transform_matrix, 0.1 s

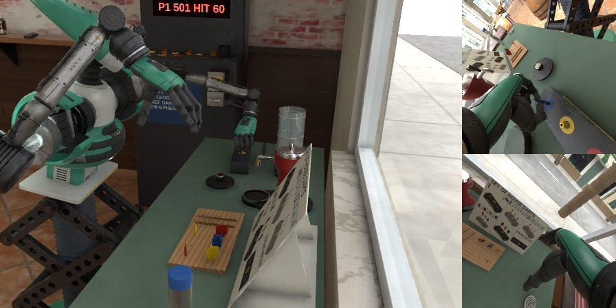R 403 -326 406, 0 0 -100, 100 0 0, 96, tips 15 -12 123, 21 106 124, 4 106 125, -13 107 122, -28 104 102. L 472 389 78, 9 -1 -100, 25 97 1, 1, tips 19 -35 106, 19 -56 108, 7 -45 63, -10 -41 56, -22 -42 51. Base. Camera 662 -1153 669, -14 92 -36, 99 16 2
right matrix: 0.001 1.000 0.002 0.403 1.000 -0.001 0.005 -0.326 0.005 0.002 -1.000 0.406; gripper: 0.096; thumb: 0.015 -0.012 0.123; index: 0.021 0.106 0.124; middle: 0.004 0.106 0.125; ring: -0.013 0.107 0.122; little: -0.028 0.104 0.102
left matrix: -0.964 0.253 0.086 0.472 0.253 0.967 -0.014 0.389 -0.087 0.008 -0.996 0.078; gripper: 0.001; thumb: 0.019 -0.035 0.106; index: 0.019 -0.056 0.108; middle: 0.007 -0.045 0.063; ring: -0.010 -0.041 0.056; little: -0.022 -0.042 0.051
base: 0.000 0.000 0.000

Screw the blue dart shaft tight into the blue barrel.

right matrix: 0.001 1.000 0.002 0.403 1.000 -0.001 0.004 -0.327 0.004 0.002 -1.000 0.406
left matrix: -0.963 -0.256 0.088 0.473 -0.254 0.966 0.036 0.392 -0.094 0.012 -0.996 0.078; gripper: 0.006; thumb: 0.019 -0.032 0.106; index: 0.018 -0.061 0.108; middle: 0.007 -0.044 0.065; ring: -0.010 -0.041 0.058; little: -0.021 -0.041 0.051
